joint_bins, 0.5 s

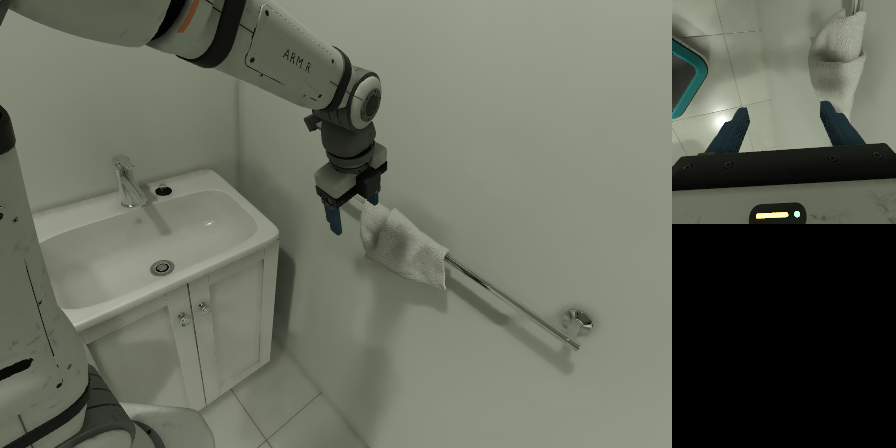R joints 39 0 115 -3 45 -82, 416 -297 1181, 24 -24 -94, 66 -67 34, 80. Torso joints 546. Camera -71 -216 1532, 78 -9 -62, 2 -99 16

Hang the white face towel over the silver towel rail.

done
